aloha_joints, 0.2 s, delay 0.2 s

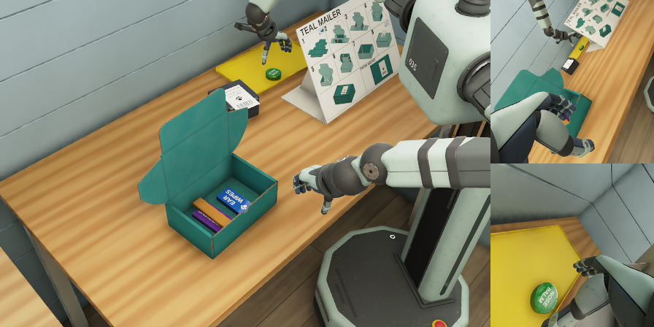R joints 115 39 -6 87 52 -24 83, 312 -559 84, -1 1 -100, -79 -61 0, 81, tips 13 -14 101, 17 92 103, 4 93 104, -11 94 100. L joints 131 55 32 121 21 -18 -99, 415 171 198, 1 -4 -100, -26 96 -4, 55, tips 12 -6 104, 18 -73 105, 3 -73 105, -10 -73 102. Torso joints 780. Base. Camera 711 843 1010, -15 -70 -70, -98 21 0
[2.285, 0.967, 0.564, 2.112, 0.364, -0.313, -1.733, 0.68, 0.012, -0.006, 0.104, 0.018, -0.073, 0.105, 0.003, -0.073, 0.105, -0.010, -0.073, 0.102, 2.012, 0.677, -0.099, 1.526, 0.899, -0.422, 1.457, 1.00, 0.013, -0.014, 0.101, 0.017, 0.092, 0.103, 0.004, 0.093, 0.104, -0.011, 0.094, 0.100, 0.780, 0.000, 0.000, 0.000]

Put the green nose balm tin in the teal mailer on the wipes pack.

[2.284, 0.966, 0.564, 2.113, 0.364, -0.312, -1.732, 0.68, 0.012, -0.005, 0.104, 0.017, -0.073, 0.105, 0.003, -0.073, 0.105, -0.010, -0.073, 0.102, 1.998, 0.677, -0.092, 1.522, 0.893, -0.414, 1.464, 1.00, 0.013, -0.015, 0.101, 0.017, 0.092, 0.103, 0.004, 0.093, 0.104, -0.011, 0.094, 0.100, 0.780, 0.000, 0.000, 0.000]
